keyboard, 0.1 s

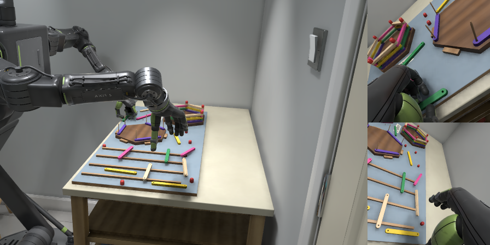R -38 380 915, 3 100 6, 44 -7 90, 96, tips 15 -12 123, 21 106 124, 4 106 125, -13 107 122, -28 104 102. L -246 548 1534, 0 100 -1, -99 0 14, 8, tips 17 -30 106, 18 -63 107, 6 -43 74, -10 -40 66, -22 -39 60. Base. Camera 557, 2 34 94, 100 -5 0

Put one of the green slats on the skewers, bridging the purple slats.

-
